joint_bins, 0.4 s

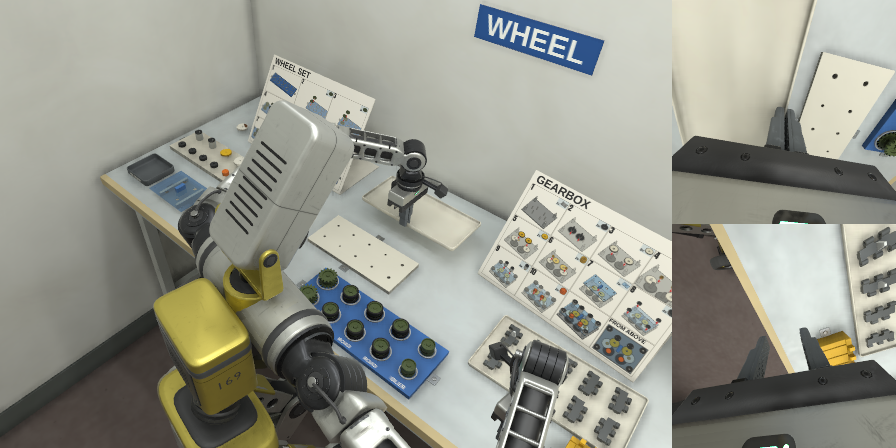R joints 130 94 -116 120 -86 103 -66, 312 -413 121, 0 0 -100, 100 4 0, 44. L joints 106 20 -117 65 113 -78 140, 557 142 85, -1 -1 -100, -98 -19 1, 2. Torso joints 320. Base. Camera -215 -588 1045, 44 59 -68, 80 -59 0

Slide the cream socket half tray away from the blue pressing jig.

128 128 128 128 128 128 128 101 109 113 130 85 126 127 107 0 128 128 128 128
